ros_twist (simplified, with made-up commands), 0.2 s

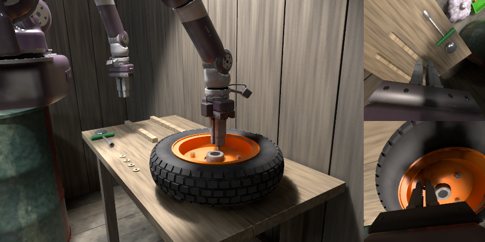R 522 -54 109, -1 -1 -100, 7 -100 1, 12. L 359 452 187, 0 0 -100, -67 74 0, 13. Base. Camera 142 -721 380, 36 89 -27, 92 -39 -4

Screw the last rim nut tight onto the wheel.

right_twist: {linear: {x: 0.000, y: 0.002, z: -0.032}, angular: {x: 0.00, y: 0.00, z: 0.00}}
right_gripper: {position: 0.007}
left_twist: {linear: {x: 0.000, y: 0.000, z: 0.000}, angular: {x: 0.00, y: 0.00, z: 0.00}}
left_gripper: {position: 0.013}
cmd_vel: {linear: {x: 0.000, y: 0.000}, angular: {z: 0.00}}
